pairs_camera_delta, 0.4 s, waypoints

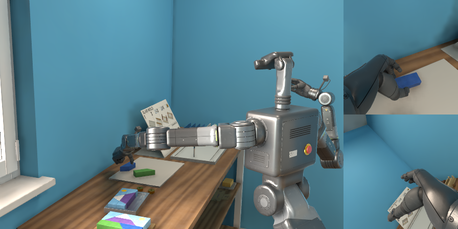R 590 -163 2111, -99 -10 -2, 3 -48 88, 96, tips 15 -12 123, 21 106 124, 4 106 125, -13 107 122, -28 104 102. L -232 239 2069, 24 70 67, 89 11 -44, 30, tips 15 -16 124, 15 -78 126, 6 -43 74, -10 -40 66, -21 -39 59. Base. Camera 736, 2 -98 -21

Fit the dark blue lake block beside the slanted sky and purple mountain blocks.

R: position x=+0 y=+0 z=+0 | L: position x=+7 y=+18 z=+18 grip=+1 thumb thumb_x=+0 thumb_y=+0 thumb_z=+0 index index_x=-1 index_y=+0 index_z=-1 middle middle_x=+0 middle_y=+0 middle_z=+0 ring ring_x=+0 ring_y=+0 ring_z=+0 little little_x=+0 little_y=+0 little_z=+0 | base forward=+0 left=+0 turn_left=+0.0
